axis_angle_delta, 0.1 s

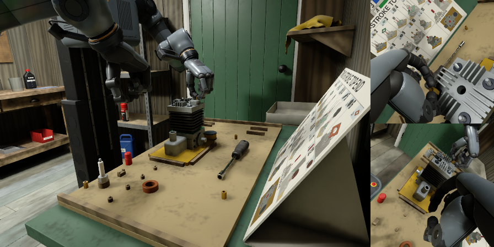R 464 -288 216, 0 0 -100, -5 100 0, 0, tips 17 34 107, 25 58 109, 6 44 75, -13 40 67. L 479 5 177, 0 0 -100, -95 33 0, 0, tips 18 -37 107, 25 -58 108, 6 -44 69, -13 -40 61. Base. Camera 848 -650 301, -53 81 -26, 84 54 -5

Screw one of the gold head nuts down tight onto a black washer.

right position: 0.0 -0.2 -0.1; rotation: 0.98 0.20 -0.05 0.1; thumb: 0.0 0.0 0.0; index: 0.0 0.0 -0.1; middle: 0.0 0.1 0.0; ring: 0.0 0.0 -0.1
left position: 0.1 -0.1 0.0; rotation: 0.07 0.11 -0.99 0.6; thumb: 0.0 -0.6 -0.3; index: 0.0 0.6 -0.3; middle: 0.0 0.0 -0.2; ring: 0.0 0.0 -0.2
